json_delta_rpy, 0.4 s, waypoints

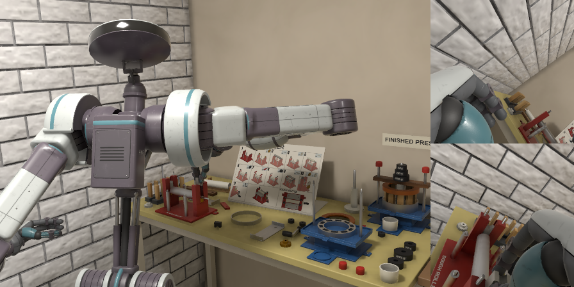R 492 -95 174, 11 17 -98, 69 70 20, 18, tips 26 42 153, 30 73 156, 6 88 154. L 135 369 82, 46 -89 -4, -89 -46 -3, 60, tips 21 -18 153, 30 -98 155, 6 -98 154. Base. Camera -1166 -510 675, 96 20 -20, 19 -98 -5

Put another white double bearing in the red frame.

{"right": {"position": {"x": -0.5, "y": 0.1, "z": -4.6}, "rotation": {"roll": 0.0, "pitch": -0.1, "yaw": 0.0}, "grip": 0.03, "thumb": {"thumb_x": 1.7, "thumb_y": 15.8, "thumb_z": -5.3}, "index": {"index_x": -0.9, "index_y": -14.5, "index_z": -5.1}, "middle": {"middle_x": -0.2, "middle_y": -0.8, "middle_z": -0.5}}, "left": {"position": {"x": 0.5, "y": 0.2, "z": -0.2}, "grip": 0.51, "thumb": {"thumb_x": 0.1, "thumb_y": -0.3, "thumb_z": 0.0}, "index": {"index_x": 0.0, "index_y": -0.3, "index_z": 0.0}, "middle": {"middle_x": 0.0, "middle_y": 0.1, "middle_z": 0.0}}, "base": {"forward": -0.4, "left": -0.6, "turn_left": 0.0}}
